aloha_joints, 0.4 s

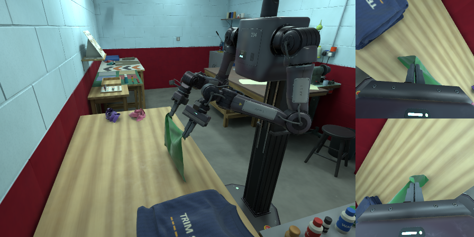R joints 3 16 -31 116 2 -84 75, 490 -96 1035, 49 2 -87, -58 -74 -34, 1. L joints -2 16 -26 118 14 -83 60, 487 141 1036, 50 1 -87, 60 -73 33, 2. Torso joints 910. Base. Camera 730 857 1463, -25 -87 -42, -96 28 0
[-0.040, 0.283, -0.448, 2.064, 0.236, -1.445, 1.040, 0.02, 0.047, 0.287, -0.539, 2.017, 0.035, -1.464, 1.310, 0.01, 0.910, 0.000, 0.000, 0.000]

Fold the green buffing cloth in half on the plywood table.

[0.033, 0.191, -0.405, 1.889, 0.215, -1.388, 1.013, 0.00, 0.108, 0.200, -0.490, 1.844, 0.021, -1.405, 1.274, 0.00, 0.910, 0.000, 0.000, 0.000]
